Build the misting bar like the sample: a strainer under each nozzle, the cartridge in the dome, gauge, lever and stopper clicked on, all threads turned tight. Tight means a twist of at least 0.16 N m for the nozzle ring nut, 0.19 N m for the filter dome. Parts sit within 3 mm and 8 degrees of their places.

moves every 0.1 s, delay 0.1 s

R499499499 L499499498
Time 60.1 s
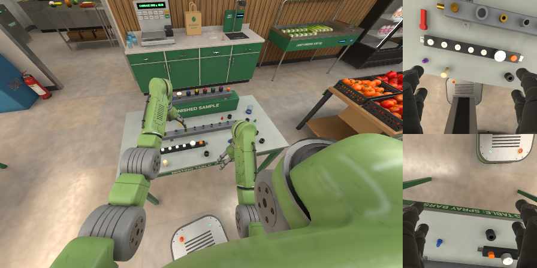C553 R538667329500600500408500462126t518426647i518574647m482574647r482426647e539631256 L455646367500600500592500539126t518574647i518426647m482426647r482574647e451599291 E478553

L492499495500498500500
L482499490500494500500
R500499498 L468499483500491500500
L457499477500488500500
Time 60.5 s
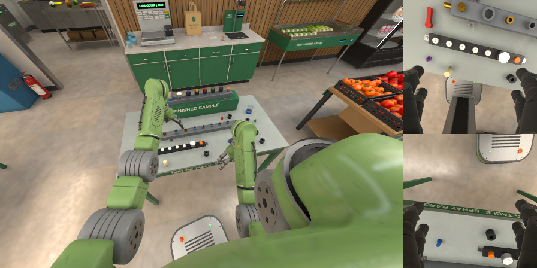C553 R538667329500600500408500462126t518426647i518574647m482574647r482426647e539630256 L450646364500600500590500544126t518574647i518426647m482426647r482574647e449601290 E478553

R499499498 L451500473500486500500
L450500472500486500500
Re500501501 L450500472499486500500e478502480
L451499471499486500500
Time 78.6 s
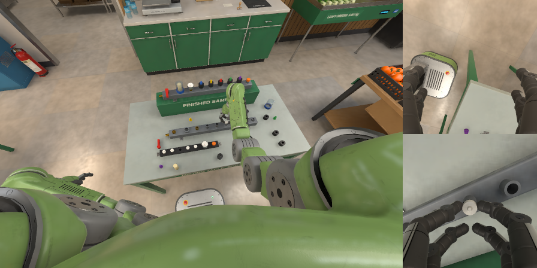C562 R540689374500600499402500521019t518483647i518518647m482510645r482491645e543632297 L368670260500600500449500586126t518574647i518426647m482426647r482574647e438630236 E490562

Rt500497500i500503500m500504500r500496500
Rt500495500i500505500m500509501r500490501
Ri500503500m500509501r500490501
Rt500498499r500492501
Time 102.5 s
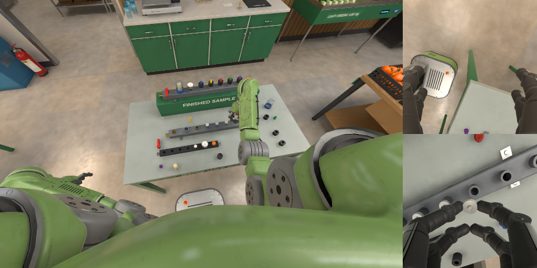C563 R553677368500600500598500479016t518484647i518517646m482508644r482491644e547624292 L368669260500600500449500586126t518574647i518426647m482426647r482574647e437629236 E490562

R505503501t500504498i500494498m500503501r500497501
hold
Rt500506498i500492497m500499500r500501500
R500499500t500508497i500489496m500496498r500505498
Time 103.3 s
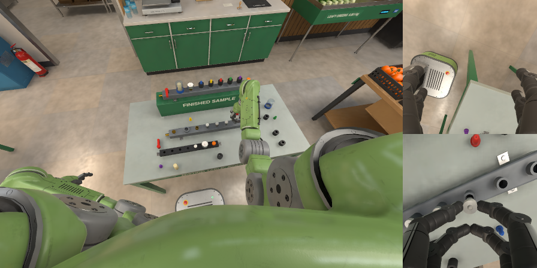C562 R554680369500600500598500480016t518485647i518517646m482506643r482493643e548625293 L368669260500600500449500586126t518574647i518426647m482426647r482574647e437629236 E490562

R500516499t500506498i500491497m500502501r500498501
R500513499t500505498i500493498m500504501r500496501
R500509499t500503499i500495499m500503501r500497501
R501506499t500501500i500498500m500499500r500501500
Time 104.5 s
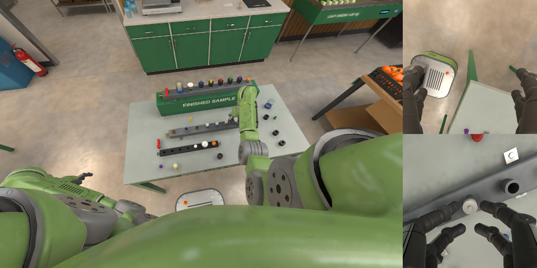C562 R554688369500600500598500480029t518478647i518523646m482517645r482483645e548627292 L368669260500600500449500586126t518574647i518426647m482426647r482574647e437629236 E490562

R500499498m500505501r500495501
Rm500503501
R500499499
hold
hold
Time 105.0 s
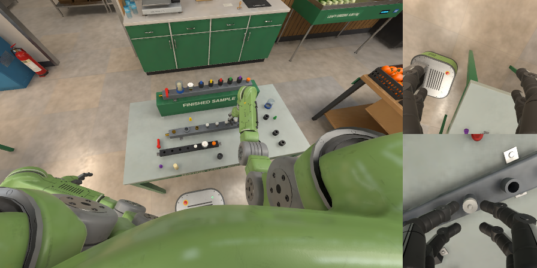C562 R554688369500600500598500480028t518478647i518522646m482522646r482478646e548627292 L368669260500600500449500586126t518574647i518426647m482426647r482574647e437629236 E490562

R500496499
R500492499
R501489499
R503486498t500502499
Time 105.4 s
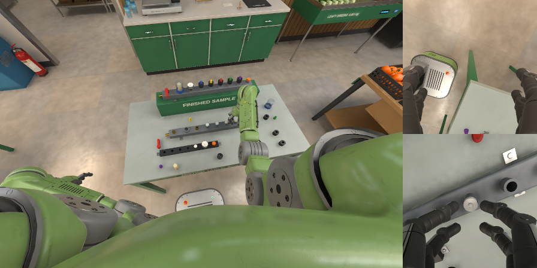C562 R553686369500600500598500480028t518478647i518522646m482522647r482478646e548627292 L368669260500600500449500586126t518574647i518426647m482426647r482574647e437629236 E490562

R513482495500502500500t500501499i500499500m500499500r500501500
R526481490500504499500t500501500
R536486483500506500500
R540494474499507500500
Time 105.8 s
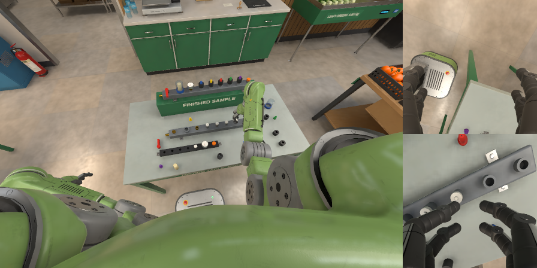C562 R561679366501600501597500476027t518479646i518522646m482521646r482478646e550625290 L368669260500600500449500586126t518574647i518426647m482426647r482574647e438629236 E490562

R532499464499507500500
R519503456500507500500
R503508453500507499500
R491513455499508499500
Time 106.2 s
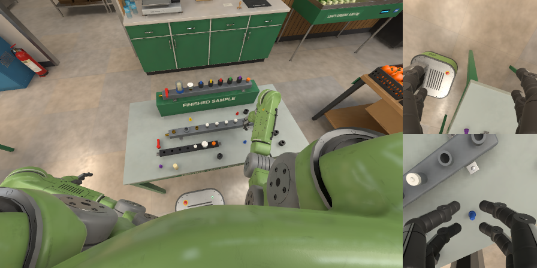C562 R573679350500600501594500466026t518479647i518521646m482521646r482479646e552628279 L367669260500600500449500586126t518574647i518426647m482426647r482574647e437629236 E490562

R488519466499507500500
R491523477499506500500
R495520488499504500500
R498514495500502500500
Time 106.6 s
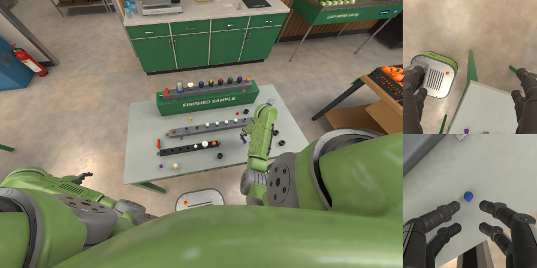C562 R569688337501600500590499456026t518479647i518521646m482521646r482479646e548634264 L368669261500600500449500586126t518574647i518426647m482426647r482574647e437629237 E490562

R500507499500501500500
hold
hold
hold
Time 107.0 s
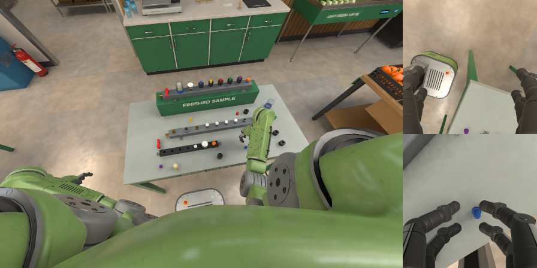C562 R568690337501600500589499455026t518479647i518521646m482521646r482479646e547634263 L368669260500600500449500586126t518574647i518426647m482426647r482574647e437629237 E490562

hold
R502497494
R503495489
R501496480
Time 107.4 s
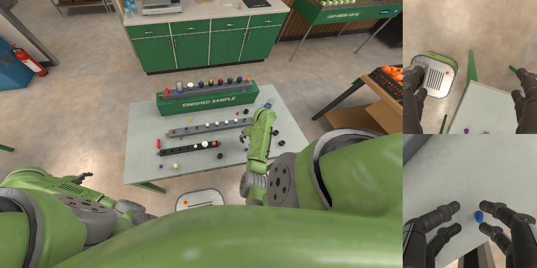C562 R569689335501600500589499455026t518479647i518521646m482521646r482479646e547634261 L368669260500600500449500586126t518574647i518426647m482426647r482574647e437629237 E490562

R499499473500500501500
R498500473
R498501477
R499503483
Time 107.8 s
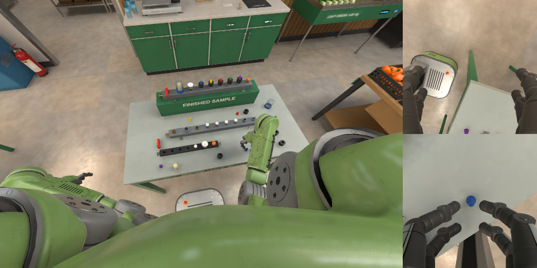C562 R569689325500600501589500455026t518479647i518521646m482521646r482479646e545634254 L368669261500600500449500586126t518574647i518426647m482426647r482574647e437629237 E490562

R500504490
R500503496
hold
hold
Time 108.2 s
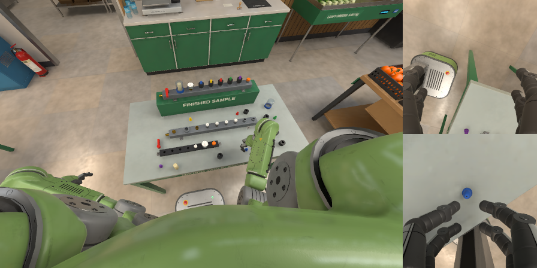C562 R568690322500600500589500455026t518479647i518521646m482521646r482479646e543634249 L368669260500600500449500586126t518574647i518426647m482426647r482574647e437629237 E490562

hold
R500504500
R499508502
R499509503
R500510503
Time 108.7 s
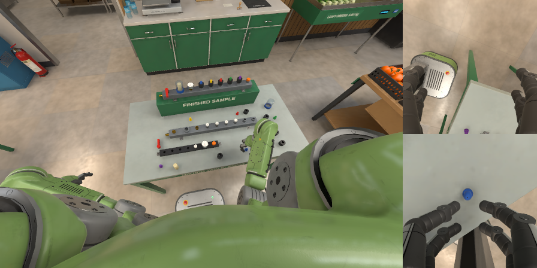C562 R568692323500600500589500455026t518479647i518521646m482521646r482479646e544635250 L368669261500600500449500586126t518574647i518426647m482426647r482574647e437629237 E490562

R500513502
R500515500
R500513500
R500510499t500503500i500498500m500498500r500502500
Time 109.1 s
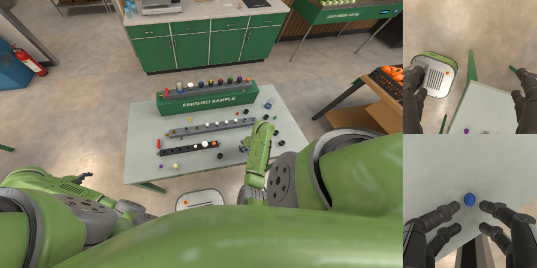C562 R568697323500600500589500455026t518479647i518521646m482521646r482479646e544636250 L368669260500600500449500586126t518574647i518426647m482426647r482574647e437629237 E490562

R500507499t500506500i500492500m500492500r500508500
R501504499i500490500m500495500r500510500
Rt500506500i500495500m500495500r500504500
Rt500505500i500496500m500495500r500504500
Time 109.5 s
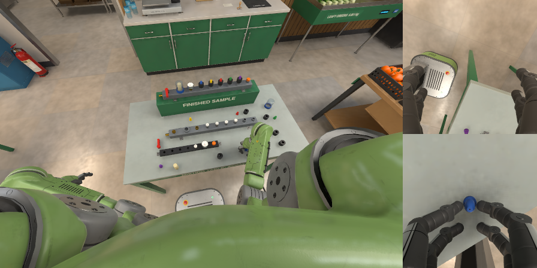C562 R568701323500600500589500455016t518484647i518516647m482516647r482484646e544637250 L368669261500600500449500586126t518574647i518426647m482426647r482574647e437629237 E490562

Rt500504498i500496498m500494498r500504498
Rt500507497i500489495m500490496r500510496
Rt500509495i500484493m500487494r500513494
R500493499
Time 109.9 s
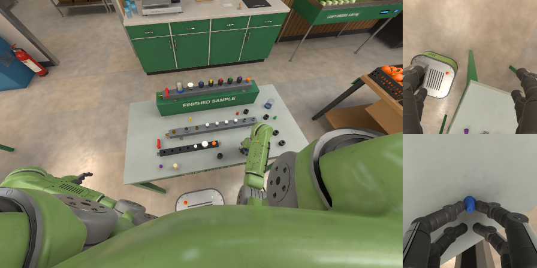C562 R568701323500600500589500455011t518487646i518513646m482510645r482490645e544637250 L368669261500600500449500586126t518574647i518426647m482426647r482574647e437629237 E490562

R501486501t500510496
R502480507
R503476514
R504476521
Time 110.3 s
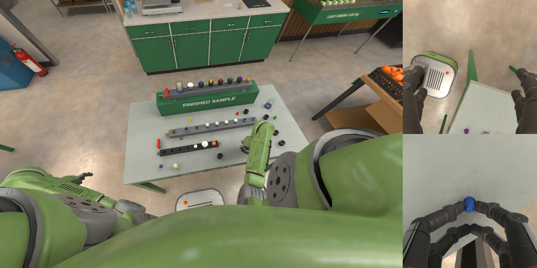C562 R568694326500600500589500455009t518487646i518512646m482506643r482494643e545635253 L368669261500600500449500586126t518574647i518426647m482426647r482574647e437629237 E490562

R503477525
R499475528
R495473530
R489474532
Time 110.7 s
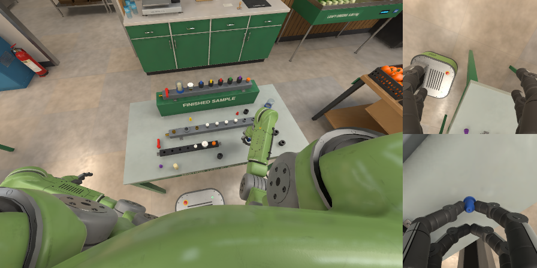C562 R568685335500600500589500455009t518487646i518512646m482506643r482494643e547633262 L368669260500600500449500586126t518574647i518426647m482426647r482574647e437629237 E490562

R484476533
R481482540
R480487546
R474492545
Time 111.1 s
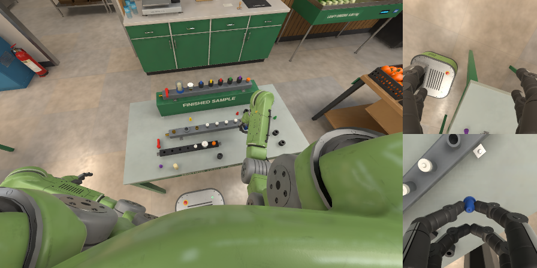C562 R562675351500600500589500455009t518487646i518512646m482506643r482494643e549628277 L368669261500600500449500586126t518574647i518426647m482426647r482574647e437629237 E490562

R466495539
R456498527
R449499515
R446499502
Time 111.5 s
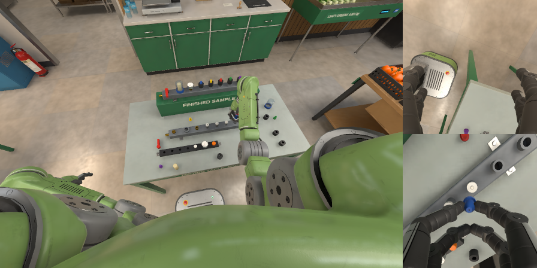C563 R547673368500600499589499455009t518487646i518512646m482506643r482494643e545623292 L368669260500600500449500586126t518574647i518426647m482426647r482574647e437629236 E490562

R446499493
R446500487
R448500484
R456500485
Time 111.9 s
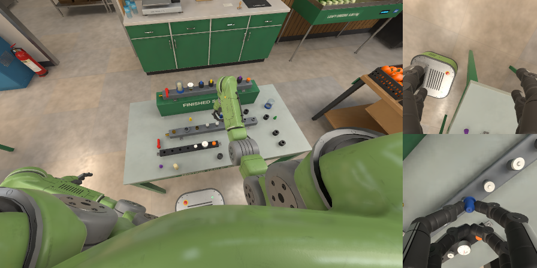C562 R520673366501600500589499455009t518487646i518512646m482506643r482494643e535625291 L368669260500600500449500586126t518574647i518426647m482426647r482574647e438629237 E490562

R464501487
R476503490
R486504493
R494503496
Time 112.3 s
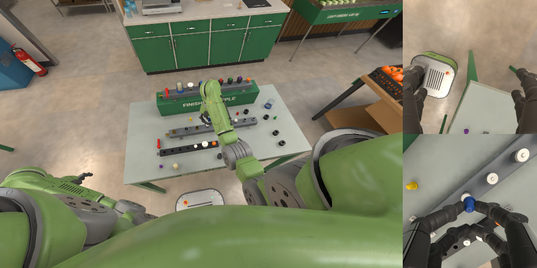C562 R507673361501600500589500455009t518487646i518512646m482506643r482494643e532625289 L368669260500600500449500586126t518574647i518426647m482426647r482574647e438629237 E490562

hold
hold
hold
hold
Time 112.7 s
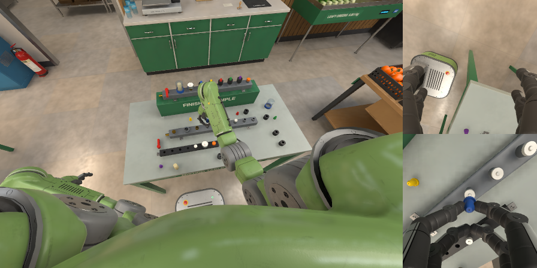C562 R505674360500600500589500455009t518487646i518512646m482506643r482494643e531626289 L368669260500600500449500586126t518574647i518426647m482426647r482574647e438629237 E490562

R502506499
R502513499
R502516499
R501514499
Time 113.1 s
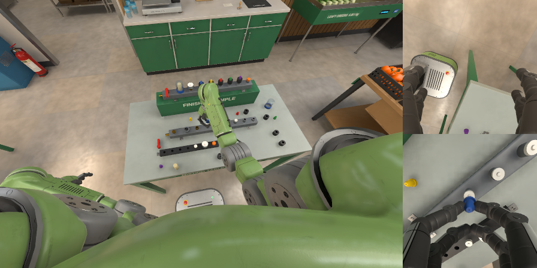C562 R505678360500600500589500455009t518487646i518512646m482506643r482494643e531627288 L368669260500600500449500586126t518574647i518426647m482426647r482574647e438629237 E490562

R501511499
R500508500t500508497i500490496m500495498r500505498
R501506499t500503499i500496499m500498499r500502499
R501503499t500499500i500501500m500501500r500499500
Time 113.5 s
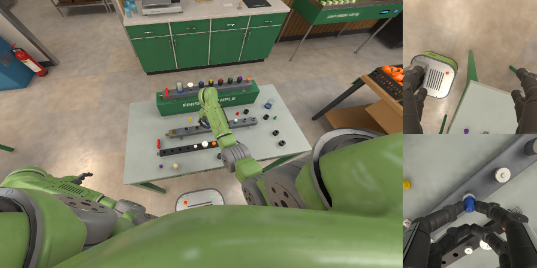C562 R505683360500600500589500455009t518487646i518512646m482506643r482494643e531629288 L368669260500600500449500586126t518574647i518426647m482426647r482574647e438629236 E490562

Rt500499500i500501500
R501500499t500498500i500502500m500502500r500498500
Rt500498500i500502500m500503500r500497500
Rt500496500i500504500m500504500r500496500
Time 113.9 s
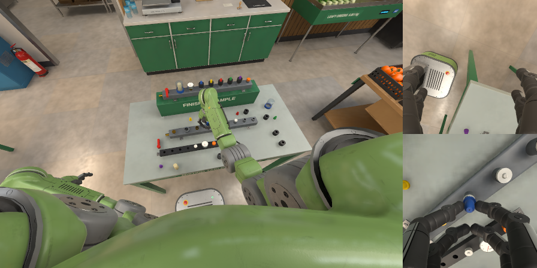C562 R505684360500600500589500455014t518485647i518515646m482508644r482492643e532629288 L368669260500600500449500586126t518574647i518426647m482426647r482574647e438629237 E490562

Ri500503500m500506501r500494501
Rt500497500i500503500m500507502r500493502
Rm500507502r500493502
R501497499m500505502r500495502
